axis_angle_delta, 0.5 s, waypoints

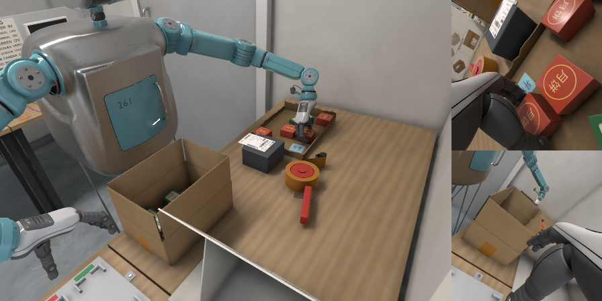R 404 -390 204, 1 19 -98, 14 97 19, 96, tips 15 -12 123, 21 106 124, 4 106 125. L 525 470 30, 26 17 -95, -2 99 17, 57, tips 15 -9 124, 21 -81 125, 4 -80 125. Base. Camera 842 -489 645, -50 65 -57, 82 57 -6

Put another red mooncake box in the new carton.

right position: 0.0 0.0 0.0; thumb: 0.0 0.0 0.0; index: 0.0 0.0 0.0; middle: 0.0 0.0 0.0
left position: 0.0 -0.1 2.3; rotation: 0.68 0.20 0.71 0.7; gripper: 3.9; thumb: 0.1 -1.8 -0.2; index: 0.0 1.2 -0.1; middle: 0.0 0.8 -0.1
base: 0.0 0.0 0.0
